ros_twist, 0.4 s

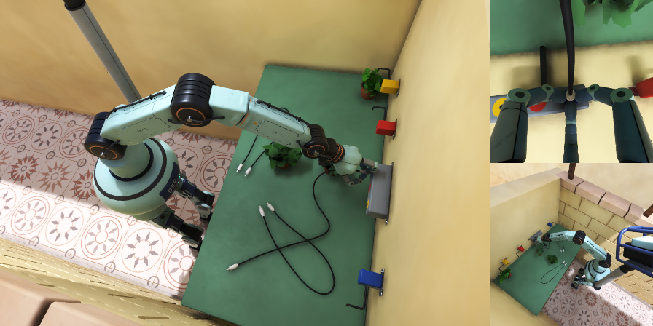R 789 141 152, 71 11 -69, 33 81 48, 11, tips 0 -17 132, 14 6 132, -8 4 130. Base. Camera 651 -341 1043, -26 42 -87, 95 28 -15

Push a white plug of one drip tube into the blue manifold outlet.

twist: {linear: {x: 0.000, y: 0.000, z: 0.000}, angular: {x: 0.00, y: 0.00, z: 0.00}}
gripper: {position: 0.047}
thumb: {thumb_x: 0.000, thumb_y: -0.028, thumb_z: 0.003}
index: {index_x: 0.027, index_y: 0.021, index_z: 0.003}
middle: {middle_x: -0.052, middle_y: 0.033, middle_z: 0.004}
cmd_vel: {linear: {x: 0.000, y: 0.000}, angular: {z: 0.000}}
